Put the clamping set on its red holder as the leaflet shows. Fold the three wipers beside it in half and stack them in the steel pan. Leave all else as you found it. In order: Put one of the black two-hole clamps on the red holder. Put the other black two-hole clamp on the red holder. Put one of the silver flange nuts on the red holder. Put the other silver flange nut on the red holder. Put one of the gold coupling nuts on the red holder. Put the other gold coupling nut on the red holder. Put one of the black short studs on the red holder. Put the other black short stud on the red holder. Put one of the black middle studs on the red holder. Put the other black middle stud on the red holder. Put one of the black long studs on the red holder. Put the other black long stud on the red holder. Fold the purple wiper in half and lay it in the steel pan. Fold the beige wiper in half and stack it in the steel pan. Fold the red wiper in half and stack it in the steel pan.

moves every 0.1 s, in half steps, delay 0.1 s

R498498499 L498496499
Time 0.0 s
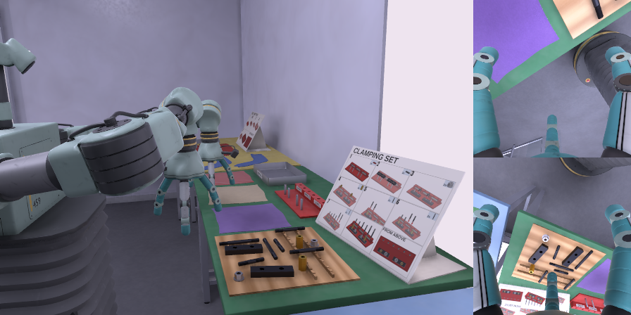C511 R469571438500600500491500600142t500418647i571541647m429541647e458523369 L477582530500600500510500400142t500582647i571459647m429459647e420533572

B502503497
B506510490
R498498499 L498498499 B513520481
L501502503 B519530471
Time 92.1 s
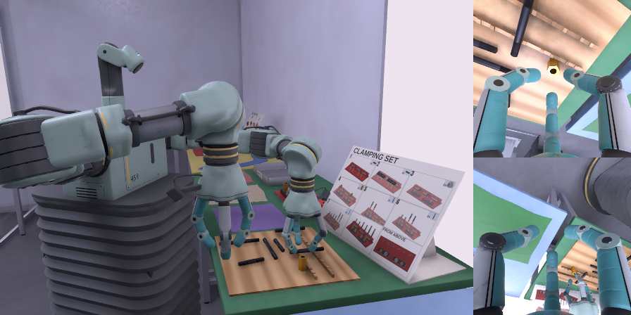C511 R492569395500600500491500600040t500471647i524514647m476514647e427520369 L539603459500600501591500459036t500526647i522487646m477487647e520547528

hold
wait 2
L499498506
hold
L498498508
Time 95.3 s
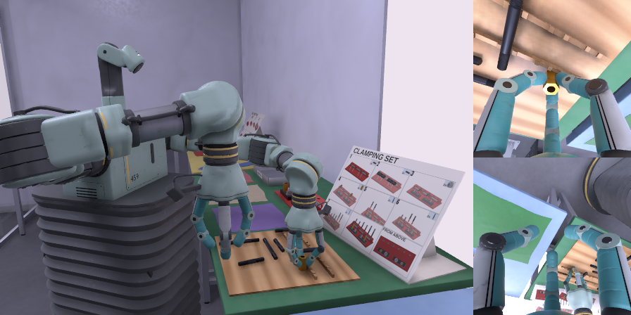C511 R492569395500600500491500600040t500471647i524514647m476514647e427520369 L540613459500600500591500459014t500514647i514492646m487492647e520553527

hold
Lt500489495i485508492
hold
hold
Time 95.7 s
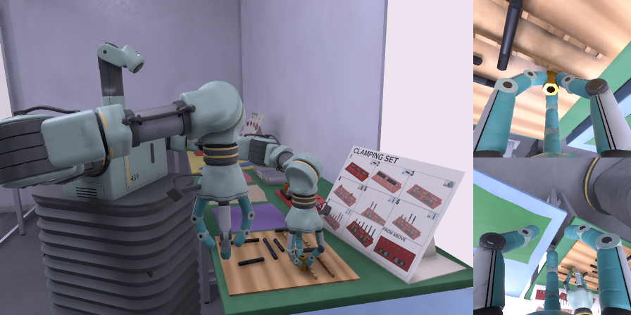C511 R492569395500600500491500600040t500471647i524514647m476514647e427520369 L540613459500600500591500459013t500513646i514492646m487492646e520553527

L498478504
L498458504
L498430504
L498414508
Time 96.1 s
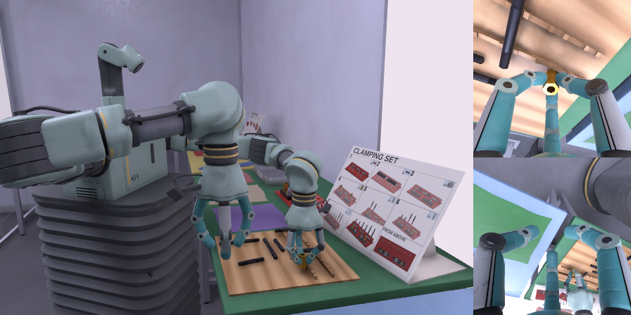C511 R492569395500600500491500600040t500471647i524514647m476514647e427520369 L540611459500600500591500459013t500513646i514492646m487492646e520552528

L502410530500494500500e509452525
L509418561500490500500t500488494i485509492m514509492e516460551
L515446592500484500500t500486493i483510490m516510490
L519472610500480500500t500485492i481511489m518511489
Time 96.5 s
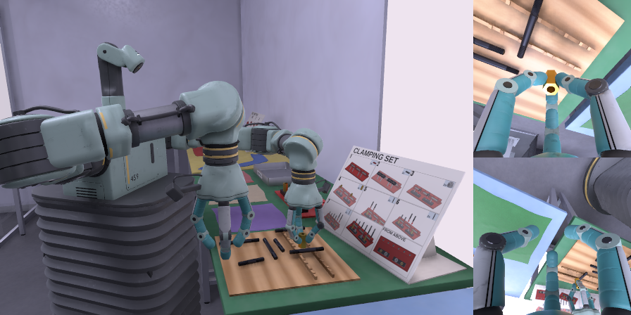C511 R492569395500600500491500600040t500471647i524514647m476514647e427520369 L540598462500600500592500460013t500513646i514492646m487492646e522543532

L520490617500478500500t500484491i480511488m519512487
L521496619500478500500
L519498618500478500500
L519498618500478500500
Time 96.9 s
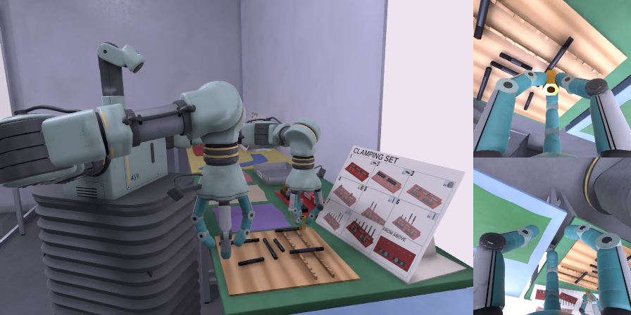C511 R492569395500600500491500600040t500471647i524514647m476514647e427520369 L544593482501600500596499472013t500513646i513492646m487493646e525542550

L519498618502478501500
L520498621502478501500
L520498621502478501500e485506594
L520498621500478500500e479510595
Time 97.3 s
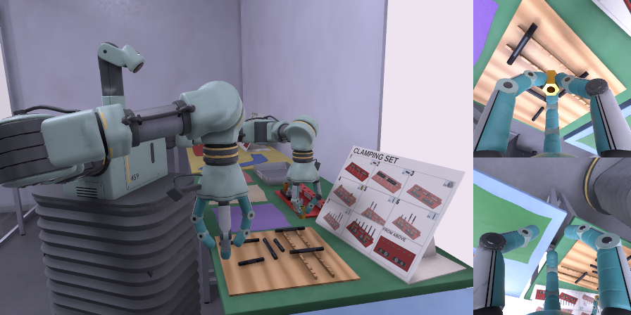C511 R492569395500600500491500600040t500471647i524514647m476514647e427520369 L547594502501600500599499485013t500513646i513492646m487493646e524543569

L521498619500478500500
L521496619500478500500
L519496618500478500500
L519496618500478500500
